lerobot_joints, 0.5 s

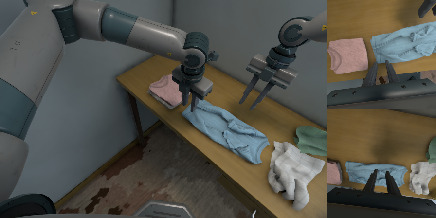R joints 123 39 -141 107 -57 58 82, 542 -259 949, -16 13 -98, -62 -78 0, 31. L joints 96 13 -102 109 -95 74 -122, 529 -45 922, 11 -8 -99, -62 -78 -1, 30. Torso joints 698. Base. Head 7 53. Camera 129 8 1415, 60 7 -80, 12 -99 0
{"right_j1.pos": 123.0, "right_j2.pos": 39.4, "right_j3.pos": -141.4, "right_j4.pos": 107.3, "right_j5.pos": -57.2, "right_j6.pos": 57.5, "right_j7.pos": 81.5, "right_grip.pos": 24, "left_j1.pos": 95.6, "left_j2.pos": 13.3, "left_j3.pos": -101.9, "left_j4.pos": 109.0, "left_j5.pos": -95.2, "left_j6.pos": 74.4, "left_j7.pos": -122.0, "left_grip.pos": 24, "t1.pos": 697.7, "forward.pos": 0.0, "left.pos": 0.0, "turn_left.pos": 0.0, "pan.pos": 7.0, "tilt.pos": 52.7}

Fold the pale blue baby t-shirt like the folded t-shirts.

{"right_j1.pos": 127.5, "right_j2.pos": 47.7, "right_j3.pos": -146.0, "right_j4.pos": 112.1, "right_j5.pos": -60.6, "right_j6.pos": 57.8, "right_j7.pos": 84.3, "right_grip.pos": 24, "left_j1.pos": 94.8, "left_j2.pos": 6.6, "left_j3.pos": -100.8, "left_j4.pos": 104.1, "left_j5.pos": -94.3, "left_j6.pos": 74.5, "left_j7.pos": -125.8, "left_grip.pos": 24, "t1.pos": 697.7, "forward.pos": 2.1, "left.pos": 2.9, "turn_left.pos": 4.8, "pan.pos": 6.9, "tilt.pos": 52.6}
